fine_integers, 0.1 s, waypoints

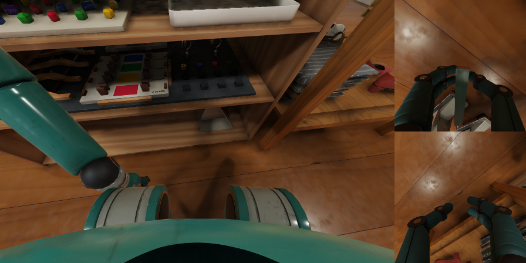R 299 -561 402, 0 0 -100, 51 86 0, 26, tips 0 -22 145, 12 21 146, -12 21 146. L 232 223 121, -4 1 -100, 66 -75 -3, 17, tips 0 21 144, 12 -13 146, -12 -13 146. Base. Head 0 57. Camera 155 0 660, 54 0 -84, 0 -100 0
29913,-56083,40247,8226,30284,-9,2565,0,-2192,14521,1151,2083,14637,-1152,2083,14637,23156,22275,12065,-29190,-11047,484,1688,0,2104,14449,1152,-1286,14597,-1151,-1301,14629,0,0,0,-3,10011

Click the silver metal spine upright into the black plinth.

29827,-56082,40250,8236,30272,-18,2578,0,-2188,14599,1152,2113,14671,-1152,2113,14671,23278,24813,12646,-28997,-12042,1048,265,0,-1014,12855,1151,1033,13482,-1152,1196,13424,6,-14,1,17,10011
